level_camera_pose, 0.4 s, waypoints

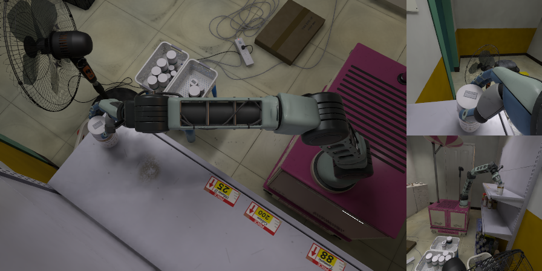R -297 813 299, -54 77 -33, -51 0 86, 48, tips 13 10 105, 20 71 105, 6 71 105, -8 35 47, -18 35 42. Camera 2000, -3 95 31, 100 3 0
R426703325446577467449500586048t500500500i500500500m500500500r500500500l500500500

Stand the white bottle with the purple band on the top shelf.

R426703325446577467449500586059t500493500i500506500m500506500
